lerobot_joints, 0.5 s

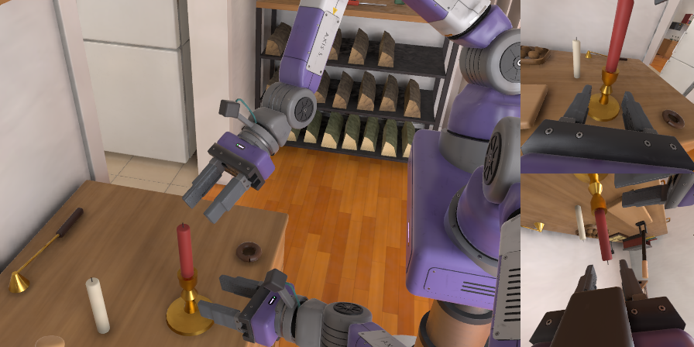R joints -18 52 7 115 148 31 -11, 476 178 225, 45 76 -47, -86 51 0, 42. L joints -91 -83 -138 128 124 40 -64, 440 228 82, 95 -25 -20, -26 -97 0, 53. Torso joints 359. Camera 245 767 726, 19 -80 -57, -97 -24 2
{"right_j1.pos": -18.1, "right_j2.pos": 51.5, "right_j3.pos": 7.1, "right_j4.pos": 114.8, "right_j5.pos": 148.1, "right_j6.pos": 30.5, "right_j7.pos": -10.7, "right_grip.pos": 45, "left_j1.pos": -91.3, "left_j2.pos": -83.1, "left_j3.pos": -138.3, "left_j4.pos": 127.6, "left_j5.pos": 124.3, "left_j6.pos": 40.5, "left_j7.pos": -64.3, "left_grip.pos": 56, "t1.pos": 358.8}

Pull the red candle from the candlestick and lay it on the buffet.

{"right_j1.pos": -19.8, "right_j2.pos": 61.2, "right_j3.pos": 6.3, "right_j4.pos": 105.8, "right_j5.pos": 149.1, "right_j6.pos": 31.2, "right_j7.pos": -11.5, "right_grip.pos": 45, "left_j1.pos": -107.9, "left_j2.pos": -83.7, "left_j3.pos": -143.8, "left_j4.pos": 115.1, "left_j5.pos": 126.1, "left_j6.pos": 47.3, "left_j7.pos": -54.6, "left_grip.pos": 51, "t1.pos": 359.3}
